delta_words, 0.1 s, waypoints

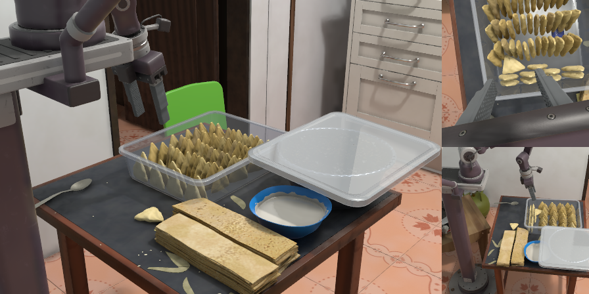R -153 422 1120, 14 97 22, 80 2 -60, 62. Camera 585, 0 41 91, 100 1 0

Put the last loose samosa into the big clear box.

R right 1 up 42 near 38 tipnear 5 cw 2 tipleft 4 open 5
